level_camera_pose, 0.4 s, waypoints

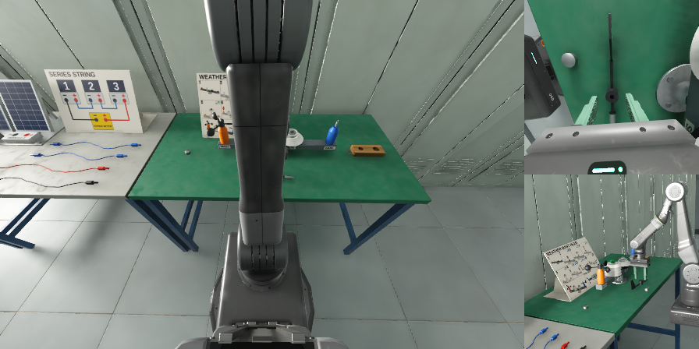R 49 542 481, 0 100 -1, 9 1 100, 50. Base. Head 0 50. Camera 588, 0 77 64, 100 0 0
R512636370500600499509501600050 B500500500 E500500

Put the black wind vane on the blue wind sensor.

R512640371500600499509501600050
